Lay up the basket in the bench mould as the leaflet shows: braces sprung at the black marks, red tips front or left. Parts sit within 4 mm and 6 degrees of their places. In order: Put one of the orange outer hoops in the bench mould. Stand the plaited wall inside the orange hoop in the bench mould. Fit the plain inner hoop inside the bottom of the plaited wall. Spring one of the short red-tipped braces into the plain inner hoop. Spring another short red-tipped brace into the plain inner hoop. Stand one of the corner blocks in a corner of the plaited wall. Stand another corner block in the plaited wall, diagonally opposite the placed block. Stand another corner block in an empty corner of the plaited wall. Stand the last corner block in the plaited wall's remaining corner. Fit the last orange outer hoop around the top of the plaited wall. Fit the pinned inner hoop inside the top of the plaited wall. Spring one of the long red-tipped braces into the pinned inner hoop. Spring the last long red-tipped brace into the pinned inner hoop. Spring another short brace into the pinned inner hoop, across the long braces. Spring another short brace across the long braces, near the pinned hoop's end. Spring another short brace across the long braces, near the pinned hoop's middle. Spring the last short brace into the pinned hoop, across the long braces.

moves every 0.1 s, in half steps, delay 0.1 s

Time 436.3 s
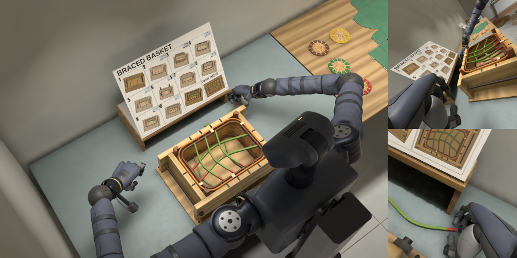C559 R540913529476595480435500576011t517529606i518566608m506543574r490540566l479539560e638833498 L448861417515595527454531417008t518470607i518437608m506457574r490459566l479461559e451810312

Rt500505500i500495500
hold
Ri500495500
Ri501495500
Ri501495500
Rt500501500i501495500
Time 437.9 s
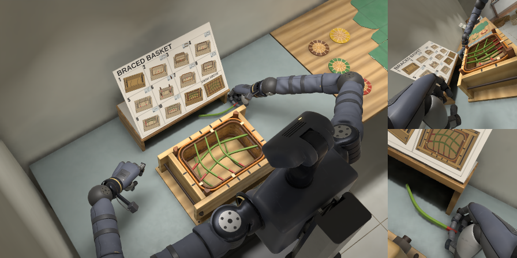C559 R541911529477595480433500574000t518536606i523552608m506543570r490540562l479539556e638833498 L448861417515595527454531417008t518470607i518437608m506457574r490459566l479461559e451810312

R527486517500478500500t501508496m500500497r500500497l500500498
R538484523500478500500m500500497l500500498
R551482529500482500500m500500497r500501497l500500498
R567482536
R583484541m500501498l500501498
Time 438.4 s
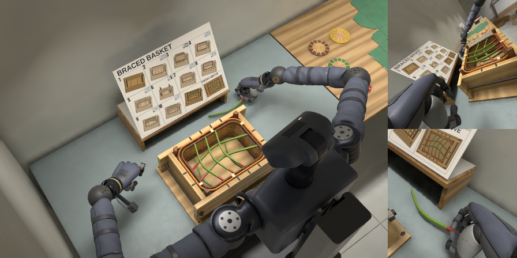C559 R551907535481595476421500562000t518537606i519552608m507544565r491541558l479540553e641826499 L448861417515595527454531417008t518470607i518437608m506457574r490459566l479461559e451810312

R591486544m500501498r499501499
R592486545
R592488545e535492481
R573490533r500501499l500501499e523492489
R537494516
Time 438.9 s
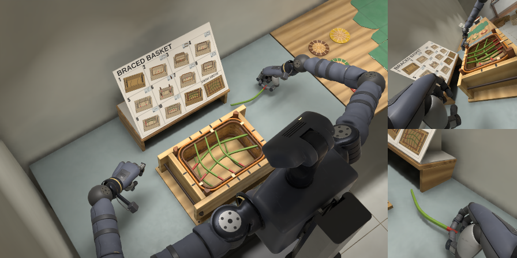C559 R575903547481595476421500562000t518537606i519552608m507545563r490542557l478541551e653826493 L448861417515595527454531417008t518470607i518437608m506457574r490459566l479461559e451810312

R508500502
hold
hold
hold
Rr500501500l501498503
hold
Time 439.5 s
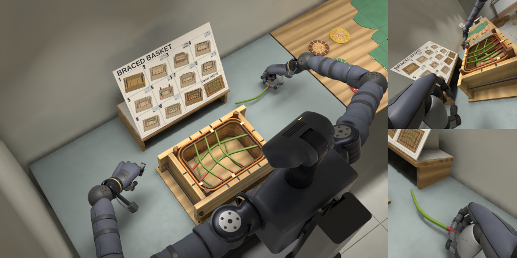C559 R577903548481595476421500561000t518537606i519552608m507545563r490542556l478542551e654825492 L448861417515595527454531417008t518470607i518437608m506457574r490459566l479461559e451810312

hold
Rl502498502
hold
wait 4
R524502496501498503500
R551506494503494507500
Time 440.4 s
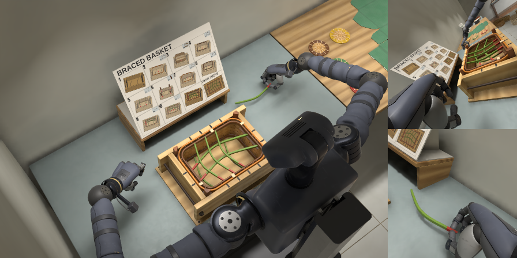C559 R577903548481595476421500561000t518537606i519552608m507545563r490543556l480538554e654825492 L448861417515595527454531417008t518470607i518437608m506457574r490459566l479461559e451810312

R575510489504494509500
R583514487503492511500
R576524488503492511500
R559534492503494511500
R535538493
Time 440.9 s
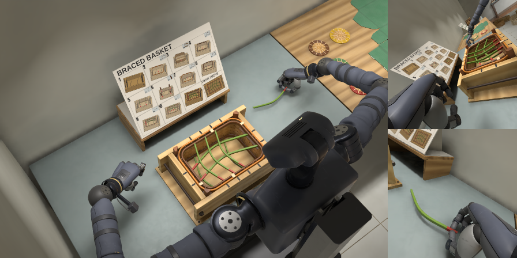C559 R596907545474594477418491556000t518537606i519552608m507545563r490543556l480538554e663826486 L448861417515595527454531417008t518470607i518437608m506457574r490459566l479461559e451810312

R514534497
R503520499
hold
Rl499500500
hold
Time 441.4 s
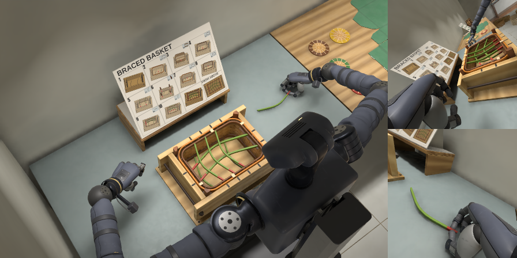C559 R599913545473594477417489555000t518537606i519553608m507545563r490543556l480538554e663829485 L448861417515595527454531417008t518470607i518437608m506457574r490459566l479461559e451810312

Rt500506498i501494497
Rt500502499i500498499l501500500
Rt500499500i500501500l501500500
Rt500498500i500502500
R501504498t500496501i500503500
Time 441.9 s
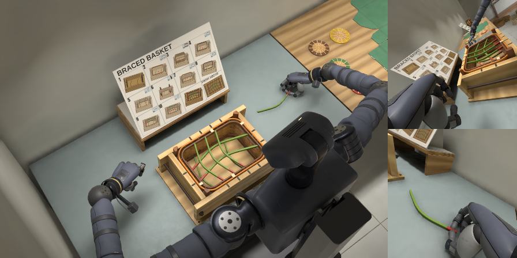C559 R599913545473594477417489555000t518536605i519554608m507545563r490543556l479538554e663829485 L448861417515595527454531417008t518470607i518437608m506457574r490459566l479461559e451810312

Rt500495501i500504500
Rt499491502i498511499m500499505r500498503l501500502
Rt499490502i499508499m500500506r500499503l500500502
Rt498489504i499505500m500501507r500498507l500501504
Rt498491502m500500506r500500504
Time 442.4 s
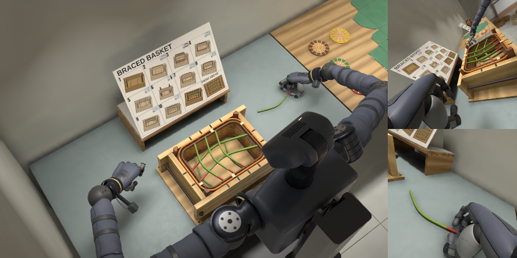C559 R599913545473594477417489555009t518530605i518564607m507544568r490542559l479538556e663829485 L448861417515595527454531417008t518470607i518437608m506457574r490459566l479461559e451810312

R501504498500498500500t498492502m500499505r500500504l500501503
R501492498r500500502
R503472499t498495501
R502436501t499500501r500500502
R500412500500498500500t501507499m500500501r500499502
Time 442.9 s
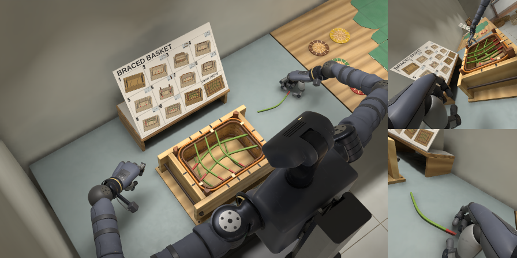C559 R600908545473594477417489555017t516521607i518564608m507543573r490541564l479539559e664827485 L448861417515595527454531417008t518470607i518437608m506457574r490459566l479461559e451810312

R497424498502478497500t501508498
R495452497505456496500
R486474496505446496500t500503500
R480482490505446496500t500501500
R475484483507446497500t500500501
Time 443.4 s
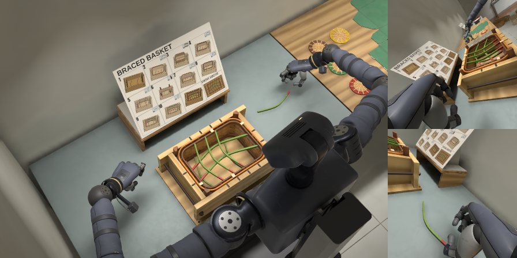C559 R598894544483595474404490526009t517530606i518564608m507543574r490540566l479539559e664823486 L448861417515595527454531417008t518470607i518437608m506457574r490459566l479461559e451810312

R475488480508444495500
R473492479507444497500
R472496481508446498500
R472496481508446498500
R473496479507446500500e459500522
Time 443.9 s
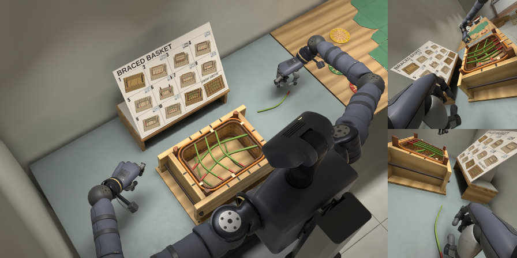C559 R592891538499597477403493475009t517529606i518564608m507543574r490540566l479539559e653828493 L448861417515595527454531417008t518470607i518437608m506457574r490459566l479461559e451810312

R471496478506446501500
R473496479508446502500
R473498479508446502500
R476498478508446502500
R476498478506446501500
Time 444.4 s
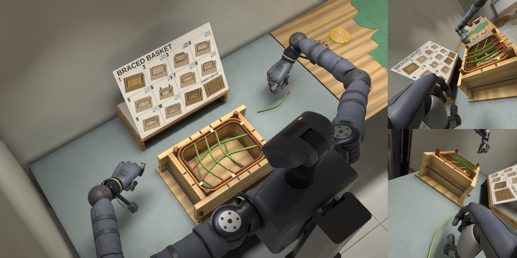C559 R585890533507599486428495431009t517529606i518564608m507543574r490540566l479539559e642829498 L448861417515595527454531417008t518470607i518437608m506457574r490459566l479461559e451810312

R474498477505446503500
R474500477506446506500
R476500478506446506500
R476500478506446506500e468496511
R475500480503446507500e466496510
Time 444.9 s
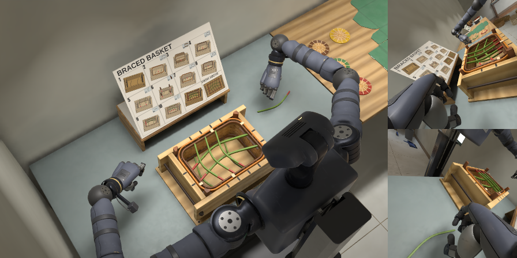C559 R578890527507600495471498404009t517529606i518564608m507543574r490540566l479539559e633830501 L448861417515595527454531417008t518470607i518437608m506457574r490459566l479461559e451810312

R476504481503446507500e467502508
R478508482503446507500e471502506
R485516486502446508500
R494522491500450507500
R498518496500470504500
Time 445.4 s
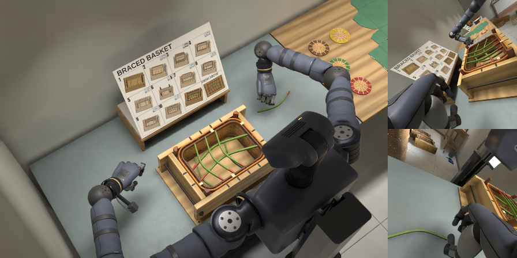C559 R573893523501600500521500402009t517529606i518564608m507543574r490540566l479539559e625830502 L448861417515595527454531417008t518470607i518437608m506457574r490459566l479461559e451810312

hold
R501500498500498500500
R501500498
hold
R500504500
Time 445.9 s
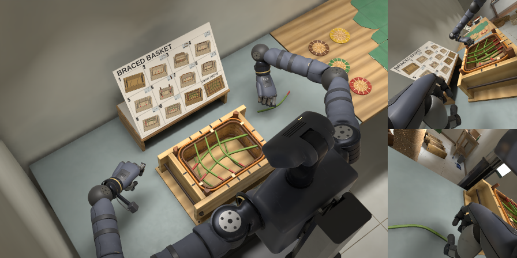C559 R573894523500600500530500405009t517529606i518564608m507543574r490540566l479539559e623831502 L448861417515595527454531417008t518470607i518437608m506457574r490459566l479461559e451810312

R501528498
R502554497500498500500
R502566497
R501566498500498500500
R500554500
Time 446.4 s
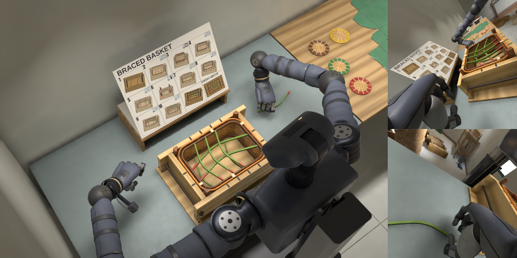C559 R573906522500600500531500405009t517529606i518564608m507543574r490540566l479539559e621835501 L448861417515595527454531417008t518470607i518437608m506457574r490459566l479461559e451810312

R502538501
R500520500
hold
R500500500
hold
Rt500504500i500496500
Rt500505500i500495500
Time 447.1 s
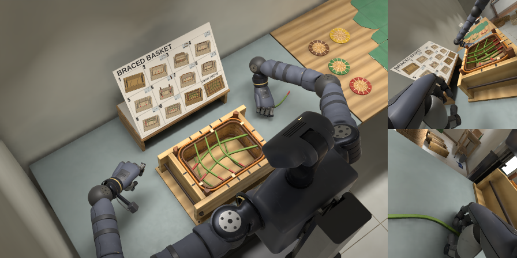C559 R573913522500600500532500405009t517529606i518564608m507543574r490540566l479539559e619839500 L448861417515595527454531417008t518470607i518437608m506457574r490459566l479461559e451810312

hold
Ri500495500
Ri500495500
Rt500501500i500495500
Rt501502500i501495500
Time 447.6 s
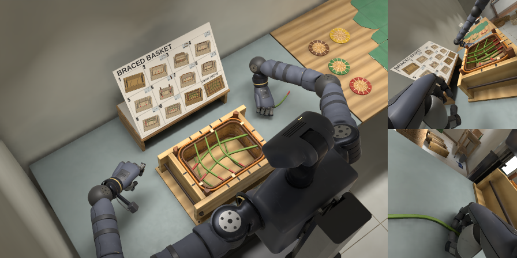C559 R573913522500600500532500405001t517535606i518557608m507543574r490540566l479539559e619839500 L448861417515595527454531417008t518470607i518437608m506457574r490459566l479461559e451810312

Rt501503500i501495500
Rt500504500
Rt500503498i500497498
Rt501510493i502491493m500500497r500500497l500500498
Rt502516489i503485488l501500497
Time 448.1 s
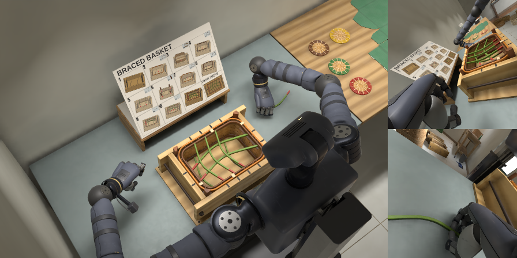C559 R573913522500600500532500405000t517536607i519553609m507543574r490540566l479539559e619839500 L448861417515595527454531417008t518470607i518437608m506457574r490459566l479461559e451810312

Rt503517489m500500497r500500497
R500492500t503518489i504483488m500500497r500500497l501501497
R500482500m500500497e507486504
R500468500m500500497r500500497l500500498
R501462498m500500497r500500497l500500498
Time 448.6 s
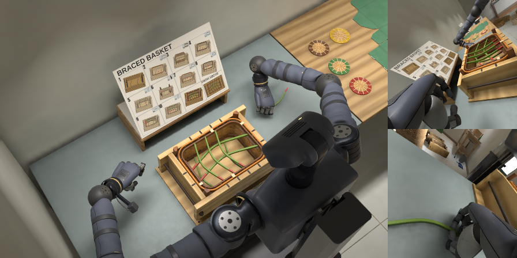C559 R573911522500600500532500405000t517537606i519553608m507543569r491540561l479540555e619838501 L448861417515595527454531417008t518470607i518437608m506457574r490459566l479461559e451810312

R500460500
R500464500m500500497r499501497l500501498
R500478500
Rm500500497l500501498
hold
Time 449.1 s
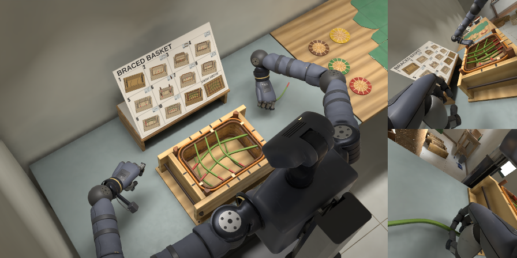C559 R573902522500600500532500405000t517537606i519553608m507543565r490541557l479541552e622834502 L448861417515595527454531417008t518470607i518437608m506457574r490459566l479461559e451810312

Rm500501498r500501499l500501499
Rl501498502
L500500500
hold
Rl501498502
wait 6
R498470496500506500500
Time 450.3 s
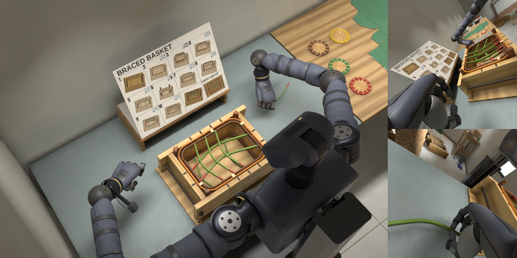C559 R573902522500600500532500405000t517537606i519553608m507544563r490542557l479538554e622834502 L448861417515595527454531417008t518470607i518437608m506457574r490459566l479461559e451810312

R494438491500516500500
R484416483497532501500
R475410475496546502500e531470503
R472406473496552502500e538466500
R469406470493554503500e540470496
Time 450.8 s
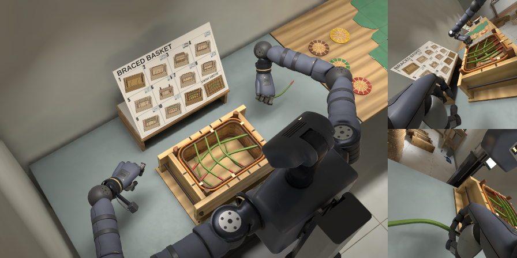C559 R570886519499600499510499401000t517537606i519553608m507544563r490542557l479538554e628829502 L448861417515595527454531417008t518470607i518437608m506457574r490459566l479461559e451810312

R466408467495554504500
R464412464495554504500
R456420457495552504500
R449430450497552505500
R440450440497552505500
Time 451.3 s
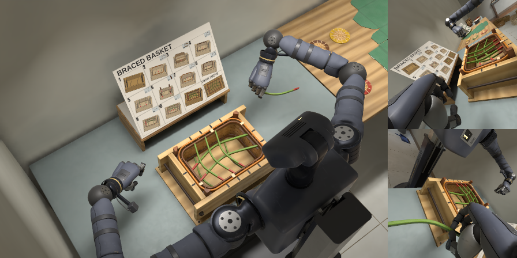C559 R560862509495600497462495408000t517537606i519553608m507544563r490542557l479538554e637822501 L448861417515595527454531417008t518470607i518437608m506457574r490459566l479461559e451810312

R433472433497554505500e518492494
R428494430499554506500e512496496
R426512429499554506500e503500499
R430530431499552506500
R433542433500552507500
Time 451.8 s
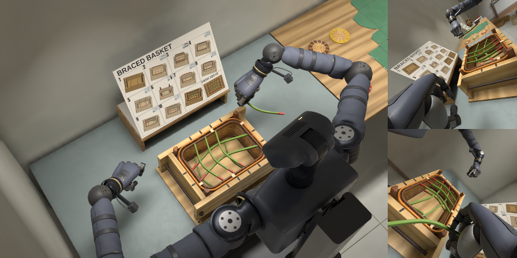C559 R542856492490600499423492437000t517537606i519553608m507544563r490542557l479538554e641820500 L448861417515595527454531417008t518470607i518437608m506457574r490459566l479461559e451810312

R437552438503552507500
R445560445501548505500
R463558461501536505500
R482552480501522505500
R494534494501510503500
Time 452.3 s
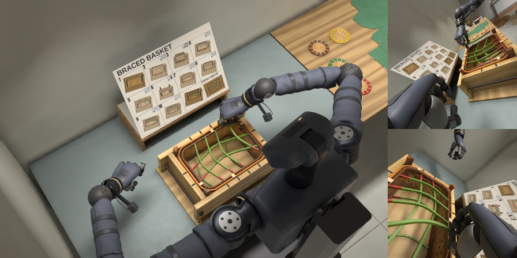C559 R527869477487599505404488474000t517537606i519553608m507544563r490542557l479538554e634826501 L448861417515595527454531417008t518470607i518437608m506457574r490459566l479461559e451811312

hold
hold
R500500500502500501500
hold
hold
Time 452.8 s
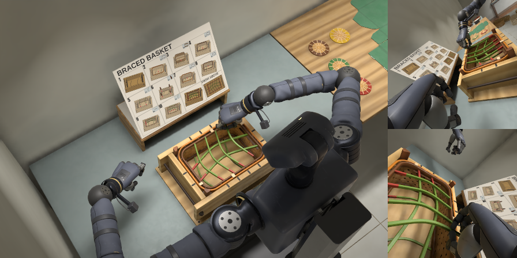C559 R526873476486599506403487479000t517537606i519553608m507544563r490542557l479538554e633828501 L448861417515595527454531417008t518470607i518437608m506457574r490459566l479461559e451811312

R503500502496502502500
R504502505492502502500
R505512503495502501500
R503524499
R505522491
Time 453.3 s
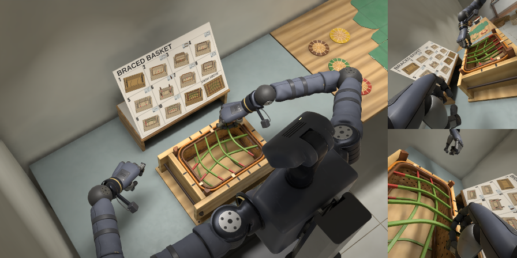C559 R527874477484599503403485480000t517537606i519553608m507544563r490542557l479538554e635829500 L448861417515595527454531417008t518470607i518437608m506457574r490459566l479461559e451811312

R507514488498500499500
R510506487498502499500
R508502486498504499500
R506500490498506499500
R506502490
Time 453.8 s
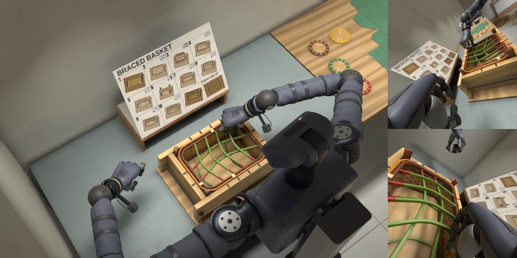C559 R529878474485599502403485482000t517537606i519553608m507544563r490542557l479538554e636831499 L448861417515595527454531417008t518470607i518437608m506457574r490459566l479461559e451811312

R505506491497502498500
R504506490495500497500
R502508492493498496500
R504508493493498496500
R503508495495500497500
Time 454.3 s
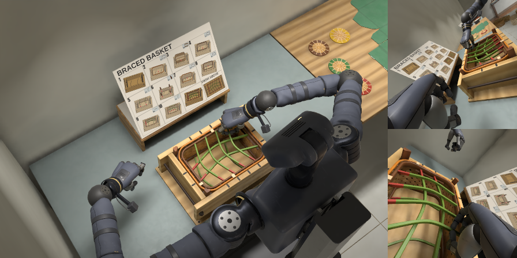C559 R529879474487599499402487485000t516537606i519553609m507544563r490542557l479538554e636831499 L448861417515595527454531417008t518470607i518437608m506457574r490459566l479461559e451811312

R502506497497500498500
R499504497
R496500500498498499500
R493500503
R494500506
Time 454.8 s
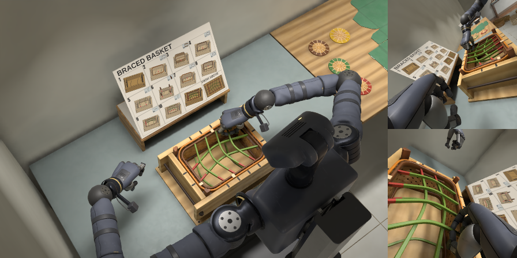C559 R529881474489599496402489485000t517537606i519553609m507544563r490542557l479538554e635832500 L448861417515595527454531417008t518470607i518437608m506457574r490459566l479461559e451811312

hold
hold
R499500502
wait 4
R499500502
hold
hold
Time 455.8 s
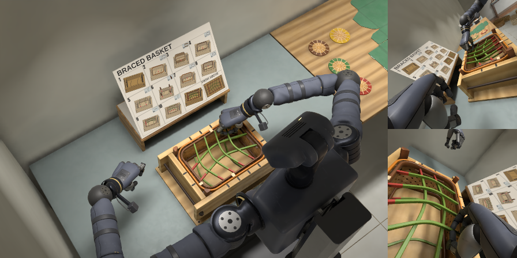C559 R528881475489599496402489484000t517537606i519553609m507544563r490542557l479538554e634832500 L448861417515595527454531417008t518470607i518437608m506457574r490459566l479461559e451811312

hold
R501500498
R502500497
hold
hold
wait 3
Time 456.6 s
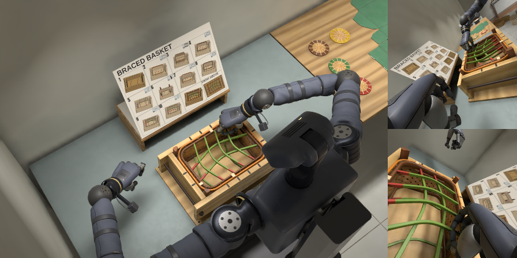C559 R528881474489599496402489484000t517537606i519553609m507544563r490542557l479538554e634832500 L448861417515595527454531417008t518470607i518437608m506457574r490459566l479461559e451811312

R501498498
hold
hold
hold
R502500501
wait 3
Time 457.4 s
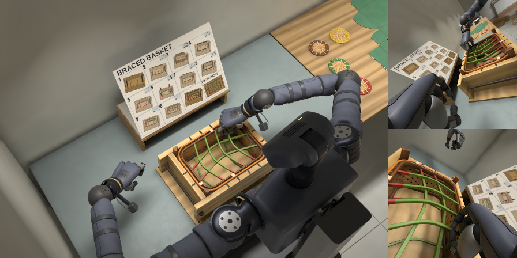C559 R528880474489599496402489484000t517537606i519553609m507544563r490542557l479538554e634832500 L448861417515595527454531417008t518470607i518437608m506457574r490459566l479461559e451811312

Rt502509495i502491494
Rt499500500i500499500
Rt500498500i500501500
Rt500497500i500503500
Rt501496501i500504500
Rt501493501i499510499m500499503r500499502l500500501
Rt501495500m500499506l500500502
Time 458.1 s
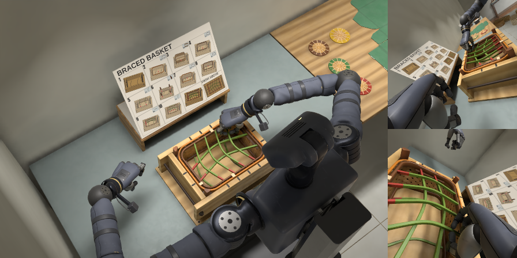C559 R528880474489599496402489484002t517533607i519557609m507544563r490542557l479538554e634832500 L448861417515595527454531417008t518470607i518437608m506457574r490459566l479461559e451811312

Rt500498499i499506499m500498507r500499506l500501504
Rm499500506r500499504
Rt500501500m499501505
Ri500499500m500501504r500500502l500500501
R502498501r500500502l500500501
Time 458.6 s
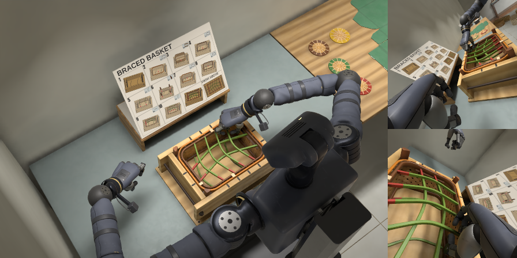C559 R528880474489599496402489484009t517530606i518564608m506543572r490540562l479539558e634832500 L448861417515595527454531417008t518470607i518437608m506457574r490459566l479461559e451811312

R502490501i500499500r500500502
R500476500r500500502e500482504
R500460500r500500502
R501446498500498500500
R508442502501498503500
